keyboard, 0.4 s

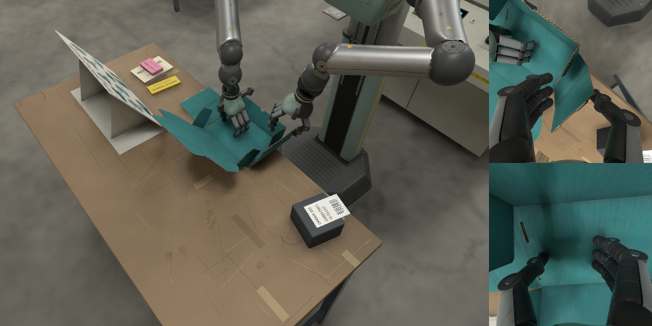R -39 1033 979, 1 100 -1, 67 -1 -74, 69, tips 0 -45 145, 23 43 147, 0 42 147, -23 43 147. L 139 912 853, -26 96 9, 91 28 -30, 57, tips 0 39 145, 23 -36 146, 0 -36 146, -23 -36 146. Base. Camera 1053, 1 79 61, 100 -1 0

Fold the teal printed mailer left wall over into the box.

R> a1 w1 z4 middle 0 1 0 ring 0 2 1 L> a38 r8 w39 k4 l12 x1
